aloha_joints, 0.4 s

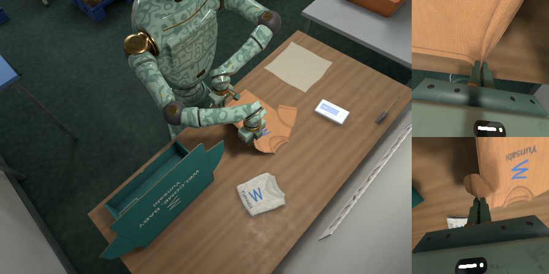R joints 84 20 -75 69 110 -115 -91, 593 -135 106, 2 -1 -100, 8 100 -1, 3. L joints 103 -2 -112 100 112 -80 120, 359 -65 65, 0 0 -100, -9 -100 0, 4. Torso joints 297. Base. Camera 898 -588 1128, -39 29 -87, 71 70 -9
[1.791, -0.043, -1.959, 1.754, 1.955, -1.389, 2.094, 0.04, 1.461, 0.347, -1.302, 1.196, 1.919, -2.000, -1.593, 0.03, 0.297, 0.000, 0.000, 0.000]

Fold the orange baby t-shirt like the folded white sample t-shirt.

[1.854, 0.026, -1.916, 1.840, 2.019, -1.434, 1.990, 0.05, 1.560, 0.353, -1.329, 1.248, 2.056, -2.083, -1.372, 0.00, 0.297, 0.000, 0.000, 0.000]
